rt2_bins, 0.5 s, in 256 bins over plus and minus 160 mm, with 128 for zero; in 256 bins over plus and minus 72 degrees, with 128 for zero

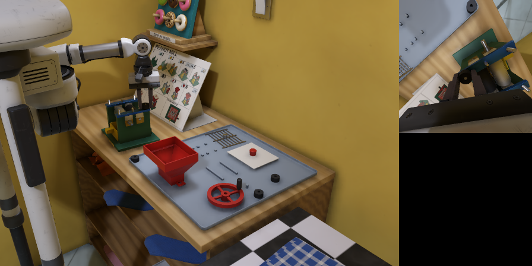R 657 202 148, 0 0 -100, -85 52 0, 27. Base. Camera -77 -887 693, 61 65 -46, 73 -68 1

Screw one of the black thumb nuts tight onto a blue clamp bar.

0 128 128 128 128 128 25 158 128 128 128
